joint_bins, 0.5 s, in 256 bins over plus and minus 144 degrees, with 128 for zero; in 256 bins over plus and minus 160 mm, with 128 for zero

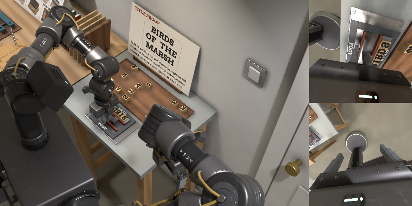R joints 131 31 -89 137 -77 40 -159, 343 -177 1259, 0 0 -100, 0 -100 0, 110. L joints 78 51 -110 122 -67 -22 81, 373 326 881, 0 0 -100, 97 23 0, 13. Torso joints 835. Camera -18 -676 2347, 33 52 -79, 86 -51 1

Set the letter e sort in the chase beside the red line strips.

128 128 128 128 128 128 128 255 132 128 127 130 126 131 129 30 128
